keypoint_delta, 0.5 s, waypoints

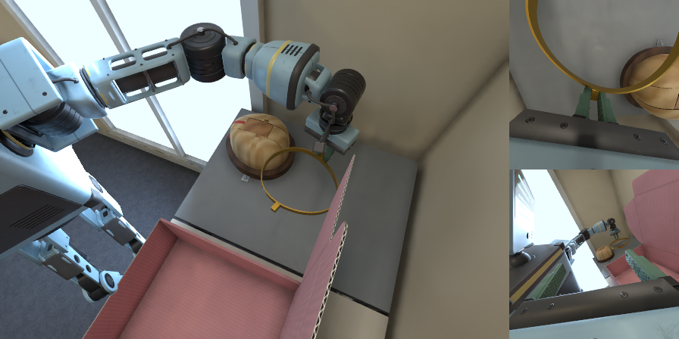R -501 273 -130, 64 7 77, 74 21 -64, 110. L 140 595 382, -3 100 -3, -73 0 68, 14. Base. Camera 1596, -6 86 50, 100 6 0

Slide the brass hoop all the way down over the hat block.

R500500500499500500499500500 L433495555509501478500501515 B500500500
